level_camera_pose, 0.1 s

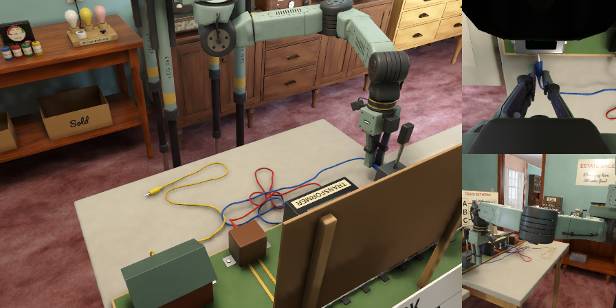R 361 592 747, 5 99 -9, -87 0 -49, 12. Base. Camera 650, 0 61 79, 100 1 0
R590648437505599491413500451012 B500500500

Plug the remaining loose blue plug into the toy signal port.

R591648435505599491413500451000
